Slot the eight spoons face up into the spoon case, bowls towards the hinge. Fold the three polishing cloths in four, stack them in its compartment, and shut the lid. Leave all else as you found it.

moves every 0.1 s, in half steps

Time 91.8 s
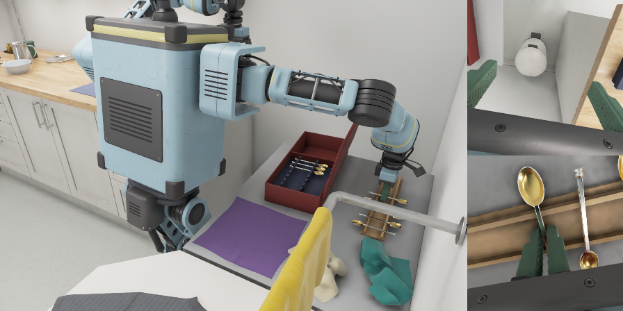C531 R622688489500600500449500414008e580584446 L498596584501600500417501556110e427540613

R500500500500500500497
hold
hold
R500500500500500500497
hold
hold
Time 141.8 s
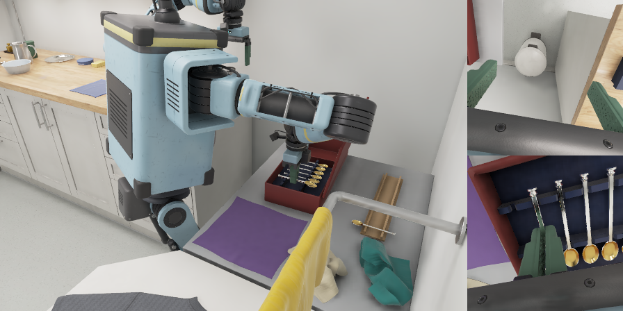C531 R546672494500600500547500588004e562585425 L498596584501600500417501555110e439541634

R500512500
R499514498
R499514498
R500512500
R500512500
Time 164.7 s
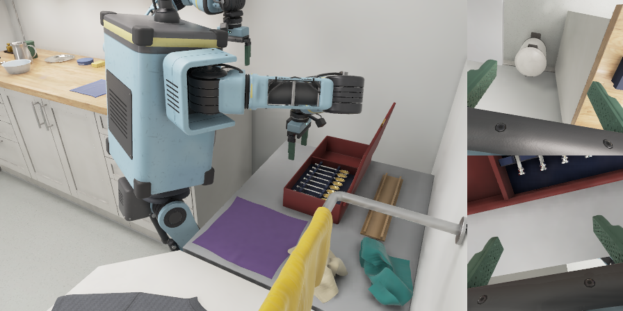C531 R554664531500600500449500414109e567584460 L498596584501600500417501555110e439541634

R492466497
R496478500
R497490499
hold
hold
hold
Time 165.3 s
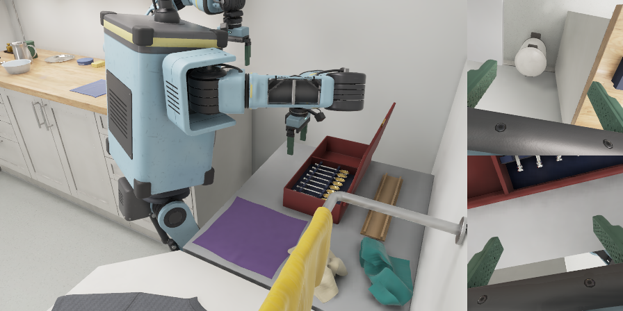C531 R553660531500600500449500414109e567581459 L498596584501600500417501555110e439541634

B500500498
B499500492
B498499483
B497498474
B496498465
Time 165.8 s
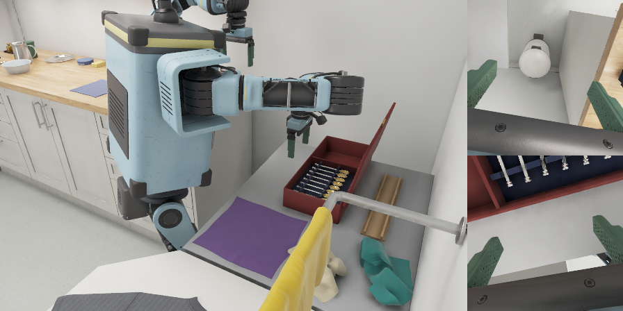C531 R553660525500600500445500417109e564581453 L501596581501600500419501559110e445541633

B496498457
B495498450
B494497444
B493497438
B492497432
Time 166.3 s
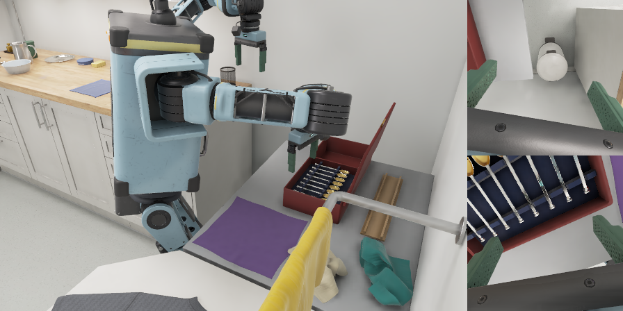C531 R553660501500600500429500429109e549581428 L513596566501600500433501574110e468541629

R500500500 B492496427
B492496425
B492497423
B491497421
B491496419
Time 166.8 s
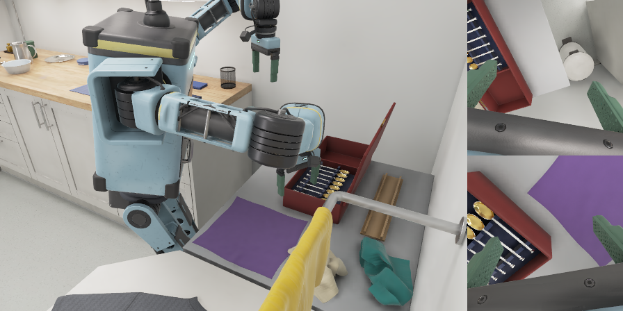C531 R542660464500600500410500456109e518581398 L525596538501600499460501592110e500541614

B492496421
B492496423
B492496426
B492497428
B492497433
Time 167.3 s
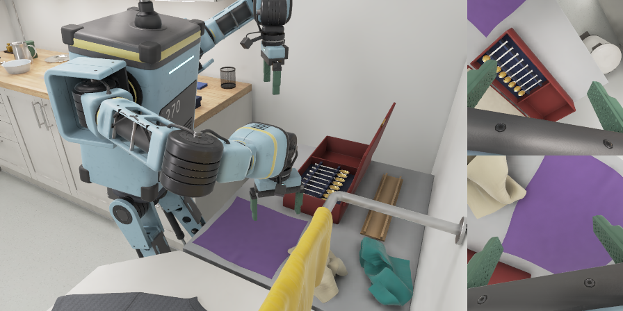C531 R522660435500600500401500483109e481581378 L527596510501600499488501599110e525541590

B493497438
B494497445
B495498452
B496498459
B497498467
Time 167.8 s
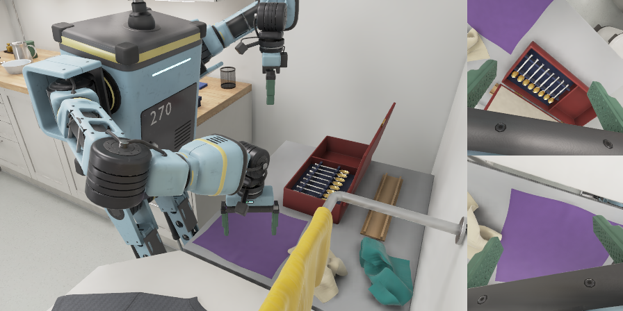C531 R506660420500600500400500501109e451581371 L525596494501600499506501600110e539541570

B497499475
B498499484
hold
hold
hold
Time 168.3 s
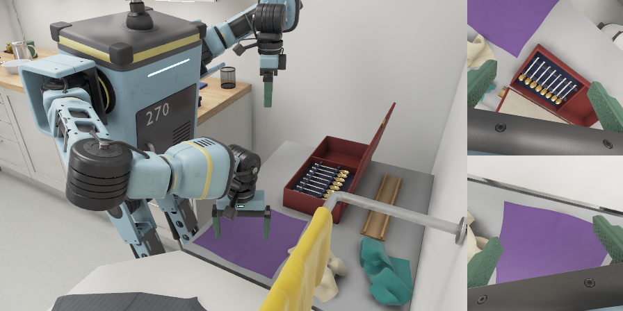C531 R501660416500600500400500507109e444581371 L523596489500600499511501599110e541541564

hold
hold
hold
L499500498
L494502496499500503500
L487506493497500508500
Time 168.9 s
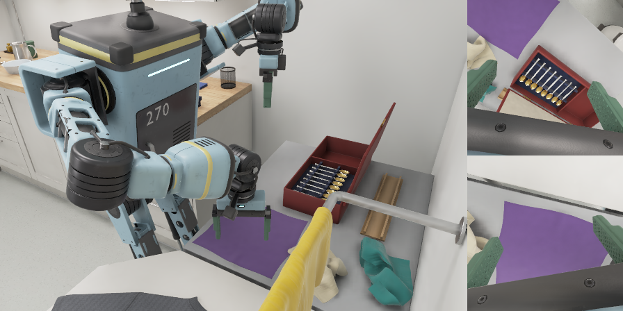C531 R501660416500600500400500507109e444581371 L522596489499600498511502599110e541541564

L480508487496498513500e504506498
L474508484494496519500e502504499
L465508479491496522500e504506498
L458508474489496528500e505510497
L454508470489494532500e508514494
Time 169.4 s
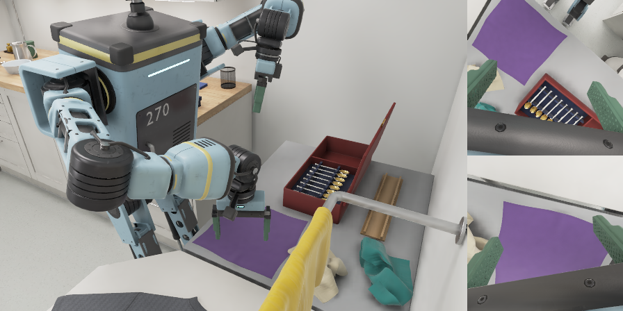C531 R501660416500600500400500507109e444582371 L513599483478597490507511599110e543543563

L448500463487490536500e506514495
L445500458486486538500e509520491
L445490453485484541500e508518494
L450486449485480546500e510522493
L455478442484474548500e508520494
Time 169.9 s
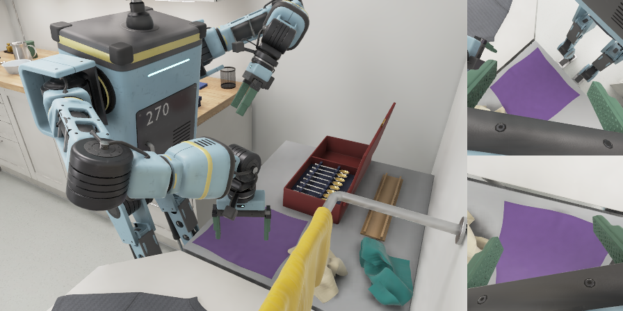C531 R501660416500600500400500506109e444581371 L499596470446579472484524596110e545548561

L462474436485470550500e510524493
L472470431486466552500e510526493
L487470428487460554500e510530493
L503468425490456552500e510530493
L522472424493450553500e510532493
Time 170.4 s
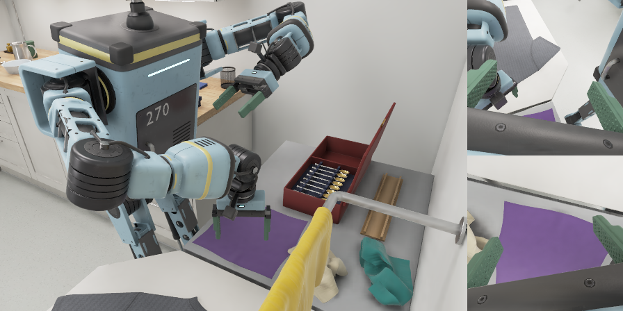C531 R501660416500600500400500507109e444581371 L495588450432542440440515579110e547555558

L542482423496446551500e508532494
L560496428503442550500e507532492
L575508431507438550500e507532492
L588524438513436549500e507534492
L598534449519434551500e504530491
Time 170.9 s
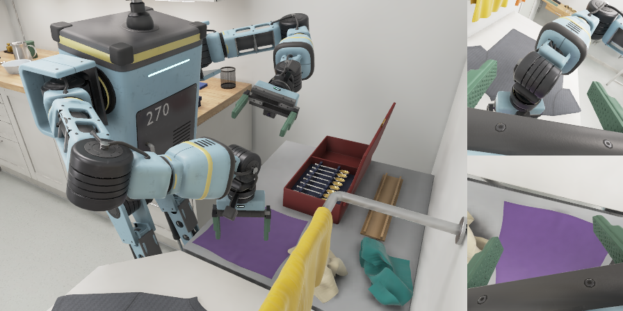C531 R501660416500600500400500507109e444581371 L515589431462520410409473533110e549563555

L603544460523432555500e504526491
L607556473529430562500e504526489
L603562487529430564500e504522489
L595566502530428565500e502516490
L586576515531428567500e501518488
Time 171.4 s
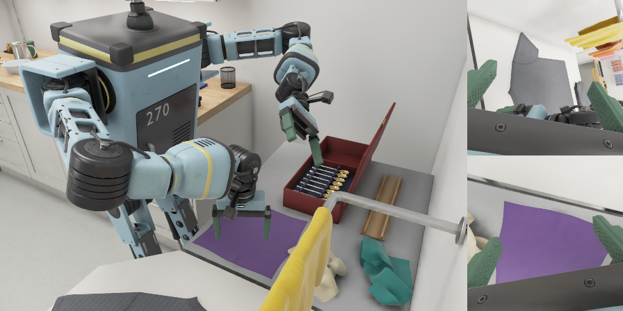C531 R501660416500600500400500507109e444581371 L543606427509538408444425464110e550570553

L571576530531432563500e501514488
L556586541532434560500e501514488
L538586550533436557500e501514488
L524578557535440552500e501512488
L510576564535442547500e501512488
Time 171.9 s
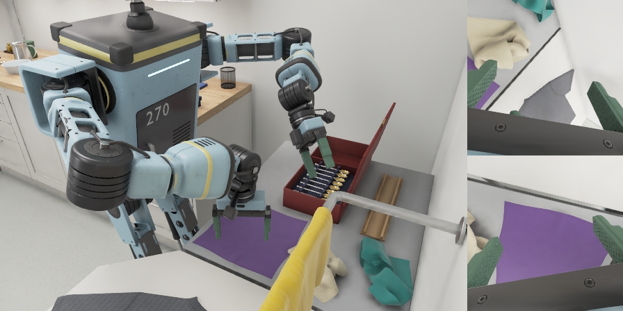C531 R501660416500600500400500506109e444581371 L554629441526574438522433429110e550574550

L496568564535448543500e499512489
L487558564535454538500e499510489
L481550565533456535500e500510491
L475542562533460530500e500510491
L474530555531466527500e500508491
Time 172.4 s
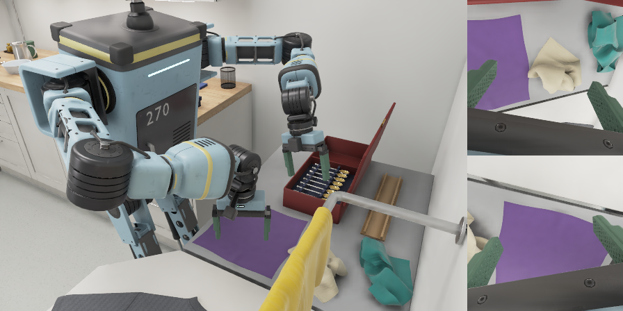C531 R501660416500600500400500507109e444581371 L550643457517594471567467433110e550577547

L473522549527472522500
L473520545525476519500
L477510538521482516500
L480508532518484513500
L485506523514488511500
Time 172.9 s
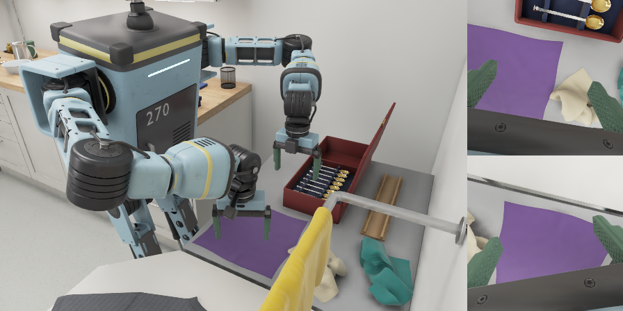C531 R501660416500600500400500507109e444581371 L543647469503600496584496446110e550578546

L488504517510492506500
L494502510506496504500
L497500504
hold
hold
R504504500500504500500 L501508497
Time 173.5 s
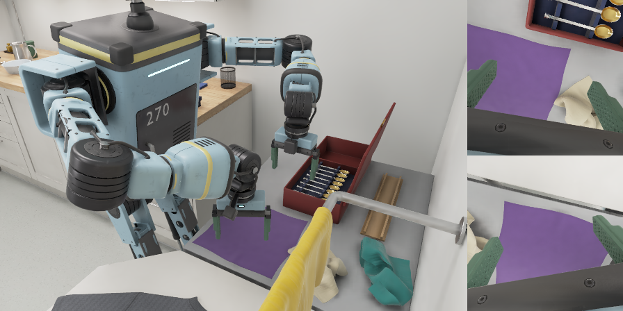C531 R501660416500600500400500507109e444581371 L542648471500600500586500449110e550578545

R511510499500510500494 L502518495500500500481
R519520497500516500500 L504532491
R525526496500522500494 L509542487500500500470
R533532495500528500500 L510552484
R538534495500532500494 L510560484500500500475
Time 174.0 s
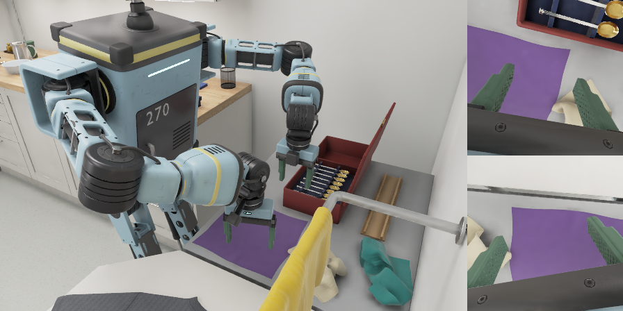C531 R507666416500600500403500524097e448585373 L543657468500600500586500449072e550584542

R538536495500532500500 L510564484
R536534496499532498494 L511560481499500498478
R530528496499526498500 L509552482
R521522498500520500494 L506544486
R513512498500512500500 L503530492
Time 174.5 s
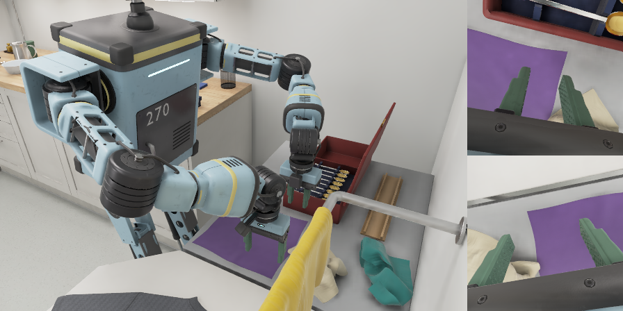C531 R516674415500600500413500549079e454592379 L546673463500600501586500449036e547593536

R506506499500506500494 L503516496
L502508499
R500502500500500500494
hold
R500500500500500500494
